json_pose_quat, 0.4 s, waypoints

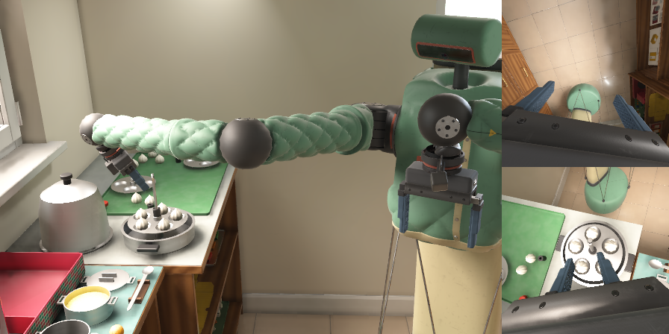R 503 -758 179, -41 29 -86, 57 82 0, 42. L 685 133 322, 0 0 -100, 0 -100 0, 110. Base. Camera 1647 389 830, -77 -52 -36, -54 84 -5
{"right": {"position": [0.503, -0.758, 0.179], "rotation": [0.249, -0.290, -0.921, -0.079], "gripper": 0.042}, "left": {"position": [0.685, 0.133, 0.322], "rotation": [0.000, -1.000, 0.000, 0.001], "gripper": 0.110}, "base": [0.000, 0.000, 0.000]}

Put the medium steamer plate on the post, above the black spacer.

{"right": {"position": [0.403, -0.876, 0.147], "rotation": [0.248, -0.244, -0.935, -0.066]}, "left": {"position": [0.686, 0.132, 0.323]}}
